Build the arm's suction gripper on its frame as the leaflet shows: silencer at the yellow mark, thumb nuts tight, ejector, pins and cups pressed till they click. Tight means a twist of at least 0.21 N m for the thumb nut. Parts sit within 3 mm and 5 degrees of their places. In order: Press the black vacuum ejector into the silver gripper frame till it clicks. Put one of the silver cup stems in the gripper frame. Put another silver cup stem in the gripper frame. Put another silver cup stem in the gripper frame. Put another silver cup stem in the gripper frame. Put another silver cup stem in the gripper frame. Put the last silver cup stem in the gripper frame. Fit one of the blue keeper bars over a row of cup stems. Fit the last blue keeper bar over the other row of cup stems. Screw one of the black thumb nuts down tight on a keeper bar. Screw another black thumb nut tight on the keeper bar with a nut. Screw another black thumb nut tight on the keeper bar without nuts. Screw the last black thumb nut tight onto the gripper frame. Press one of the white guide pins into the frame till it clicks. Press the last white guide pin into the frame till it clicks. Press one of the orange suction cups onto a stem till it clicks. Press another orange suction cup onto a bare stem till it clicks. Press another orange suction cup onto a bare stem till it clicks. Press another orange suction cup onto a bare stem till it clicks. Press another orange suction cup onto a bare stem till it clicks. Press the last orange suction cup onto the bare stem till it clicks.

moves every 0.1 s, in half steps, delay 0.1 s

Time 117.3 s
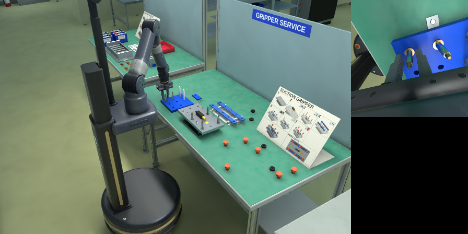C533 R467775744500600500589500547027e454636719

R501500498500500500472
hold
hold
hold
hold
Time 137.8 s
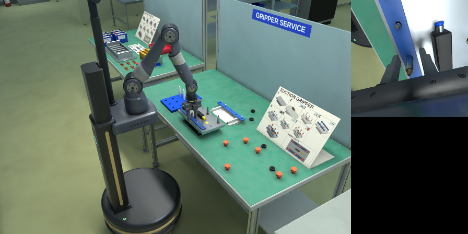C533 R512768661500600500588500547039e484629661

R504436501
R511414506500500500503
R521408512
R540416520
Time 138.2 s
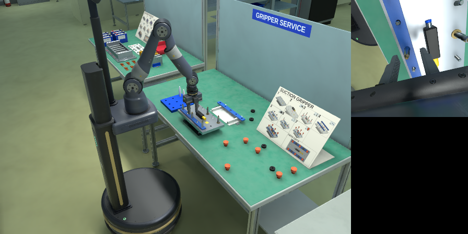C533 R513756661500600500588500547043e474622661

R559430531
R575460541
R584488546
R587512547
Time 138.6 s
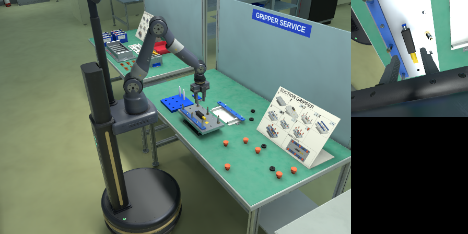C533 R525741668500600500588500547042e469619664

R586526546
R582536543
R582542543
R579544542
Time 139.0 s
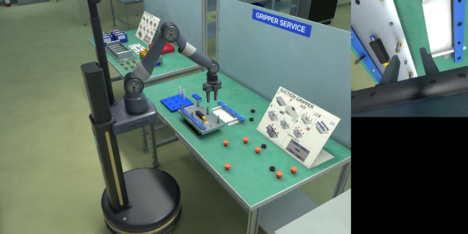C533 R546748679499600499588501547042e484629669

R579546542
R577548541
R577550541
R573552540
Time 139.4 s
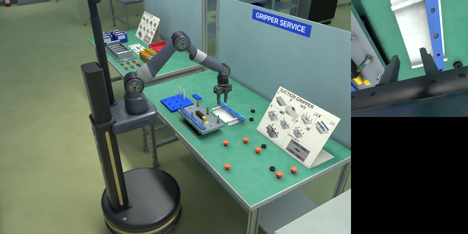C533 R562757687499600499588501547042e498644675

R568554536
R548546525
R529538514
R513526506
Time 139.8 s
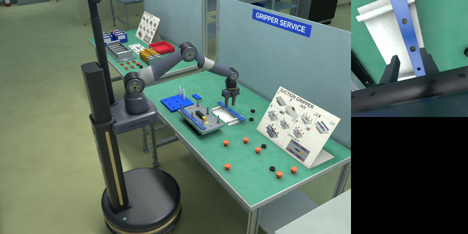C533 R577769695499600499588501547042e507662680

R502516501
hold
hold
hold
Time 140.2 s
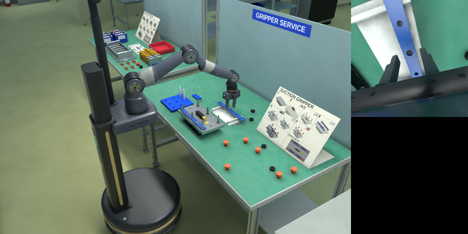C533 R578772696499600500588501547042e509667680

hold
R499522497
R499542497
R499532497
R500508500501502498500
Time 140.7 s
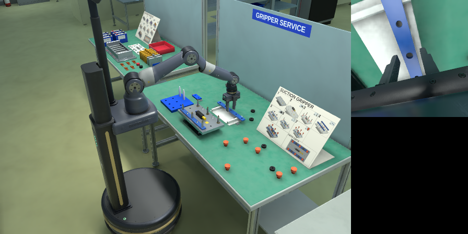C533 R578777696499600500588501547042e510670680

hold
hold
R498498499500500500460
R498498499500500500460
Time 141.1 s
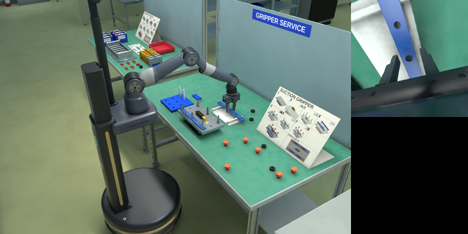C533 R578778696500600500589500546042e510670680

R499498497500500500460
hold
hold
hold
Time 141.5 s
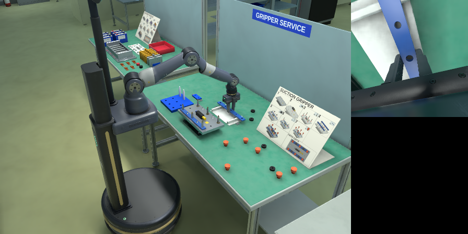C533 R578778695500600500589500546027e510670680

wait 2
R496476499
R492452497
R479430488
R459424477
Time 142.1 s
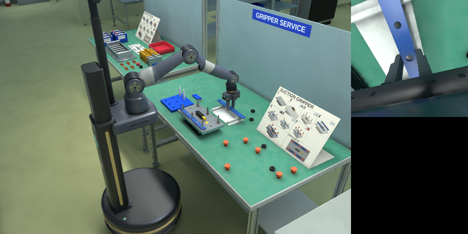C533 R577774695500600500589500546027e509666680

R443426470
R432436464
R426444462
R423450459
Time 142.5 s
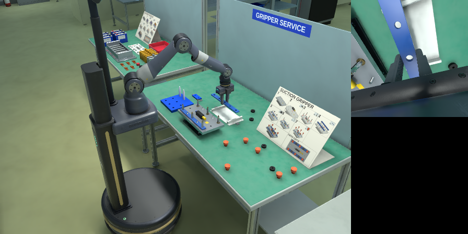C533 R564757688501600500589499546027e500648676

R421456458
R419462458
R419474458
R421488458
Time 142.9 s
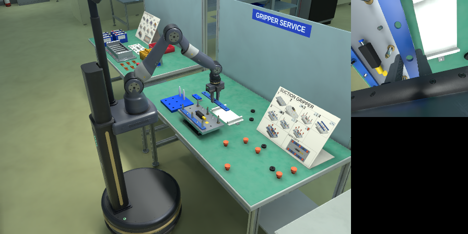C533 R549749681501600500589499547027e488632671

R445510470
R472524484
R491524495
R498514499
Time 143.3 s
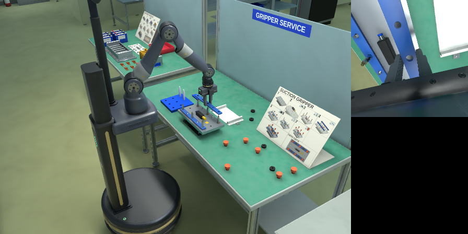C533 R537751674500600500589500546027e482628668

hold
R498500499
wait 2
R498504499
R498510499
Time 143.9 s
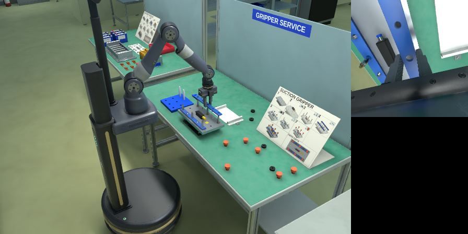C533 R537753674500600500589500546027e483628668

R498516499
R498520499
R500524500
R500526500
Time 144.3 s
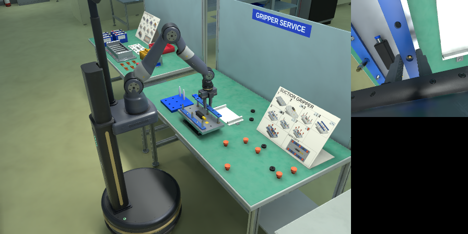C533 R537756674500600500589500546027e486630668

R498528499
R498526499
R498522499
R499520497
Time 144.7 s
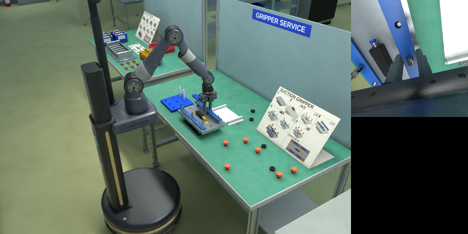C533 R537763674500600500589500546027e490634669

R499520497
R500518500
R500510500
hold
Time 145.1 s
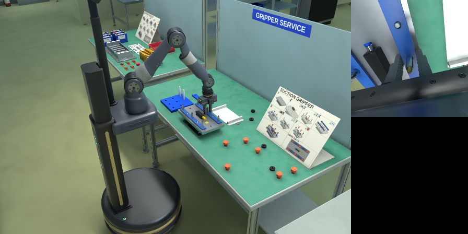C533 R537768674500600500589500546027e492637669

R498500499
hold
R498502499500500500512
hold
hold
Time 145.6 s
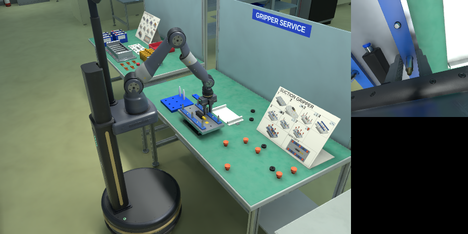C533 R537768674500600500589500546032e493637669

hold
hold
hold
R500470500500498500504
R501440503500496500500
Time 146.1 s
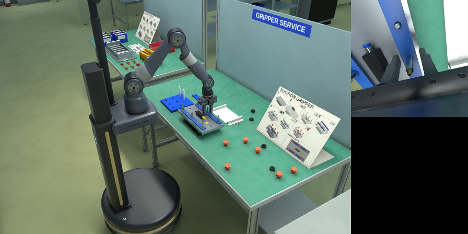C533 R537768674500600500589500546039e493637669

R502420507500488500500
R508414513500476500500
R520432528500456500500
R530458542500436500500
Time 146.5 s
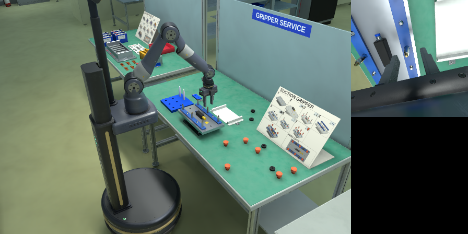C533 R539750677501600500581500559043e484629669

R536500548500426500500
R539530552500420500500
R537550553500418500500
R536556550500422500500
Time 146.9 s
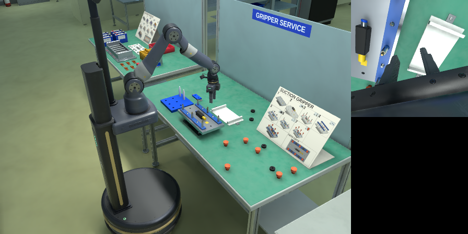C533 R547752688500600500536500593043e487632674

R530558542500436500500
R521552531500450500500
R512530515503472499500
hold
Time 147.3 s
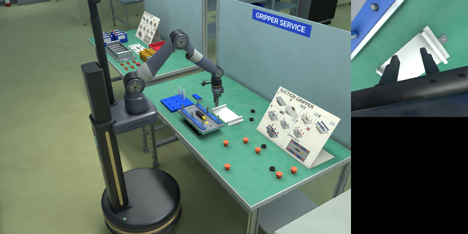C533 R553763696500600499495501600043e496644680

hold
R498498499
B501499500
B505494500
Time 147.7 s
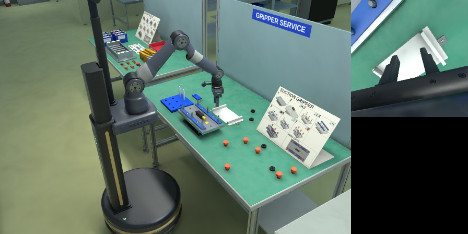C533 R554764696500600500491500600043e497645680

B513485500
B521474500
B529464501
B534458501
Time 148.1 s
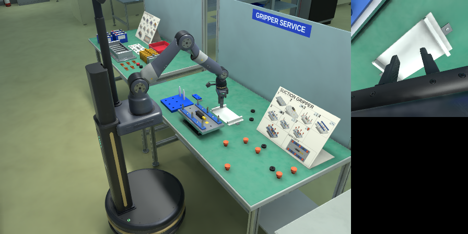C533 R563764692500600500491500600043e504645677

B537455501
B537455500
B535457500
B532461501
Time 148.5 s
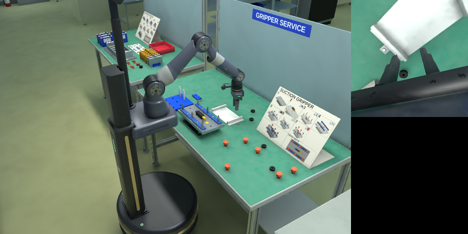C533 R587764683500600501491500600043e527645668

B525470501
B517480500
B507490500
R496498501498500499500
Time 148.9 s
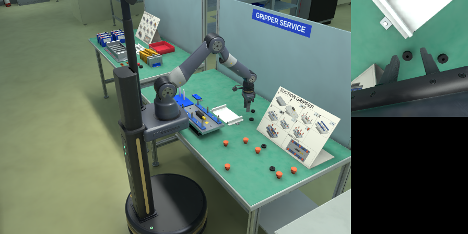C533 R600765677500600501491499600043e543644661

R496498501
hold
hold
hold
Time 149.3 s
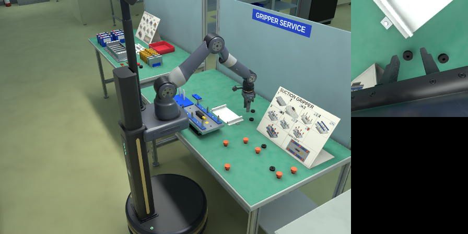C533 R600764677500600500491500600043e543645661

hold
R511502517500472500500
R524506534500444500500
R531510545500430500500
R536510548500422500500
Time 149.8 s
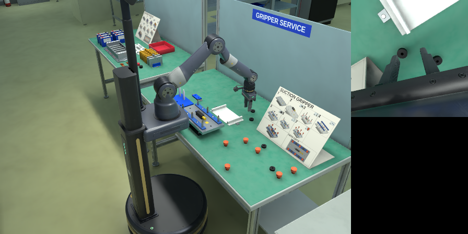C533 R602765679500600500477500597043e545647663

R536514550500420500500
R534518548502422501500
R532522547502424501500
R530526542501432498500
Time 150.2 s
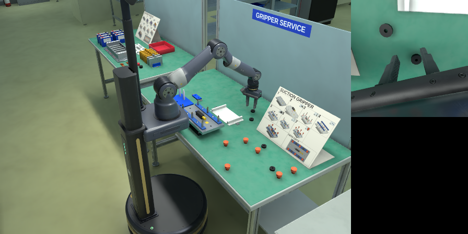C533 R611769691499600500422500562043e549657669

R520530528501454498500
R508530513501476498500
R503522503
R500512500
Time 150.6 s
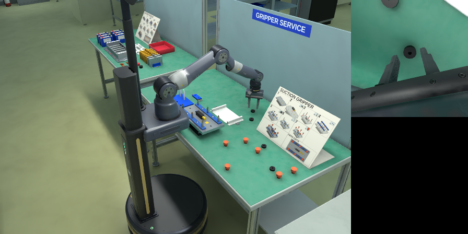C533 R616775698500600500405500530043e552667673

R501504498
R498500499500500500500
R498500499
hold
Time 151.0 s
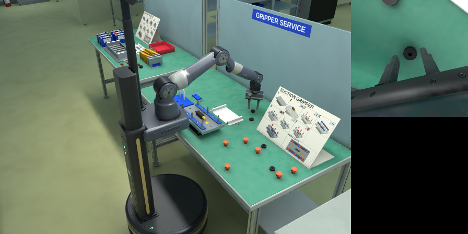C533 R616777698500600500404500529043e553668673

R498502499
R499522502
R501540504
R501530504
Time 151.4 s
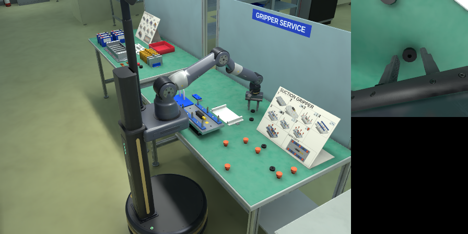C533 R616781699500600500404500529043e553670673

hold
hold
hold
R501498498500500500460
R499498497500500500460
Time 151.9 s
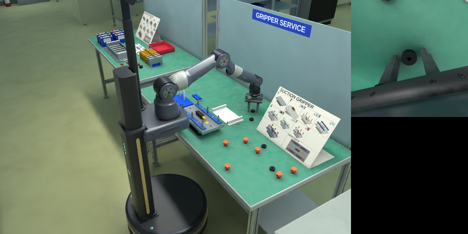C533 R616783699500600500404500529043e554673674

R499498497500500500460
R498498499500500500465
hold
hold
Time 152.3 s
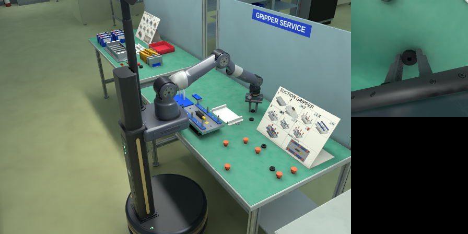C533 R617783699500600500404500529028e554673674

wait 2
R491474501502494501500
R480448504502482501500
R456436510500462500500
R433442517500444500500
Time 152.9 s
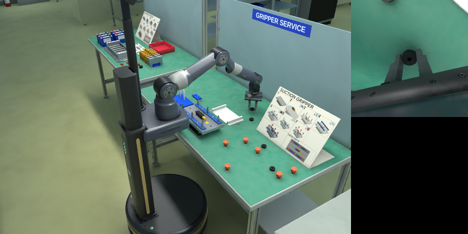C533 R615778700500600501403500523028e552667674

R416446522500432500500
R413456521500428500500
R412464523500424500500
R409466524500422500500
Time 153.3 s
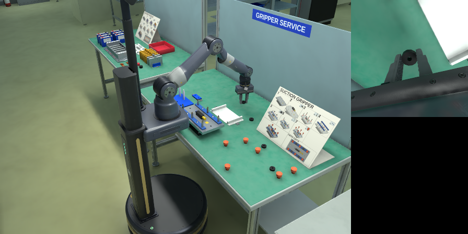C533 R598767704500600500403500475028e542651676

R407470525499420502500
R407474523499420502500
R406474523500420500500
R408476521500422500500
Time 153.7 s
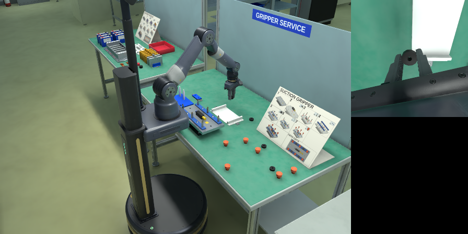C533 R578760710500600500435500424028e530639678

R420480519500432500500
R435484518500442500500
R461490508501466503500
hold
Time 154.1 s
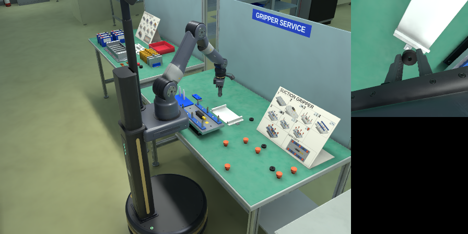C533 R561756715501600500482500402028e519631680

hold
hold
B499499500
B494494500
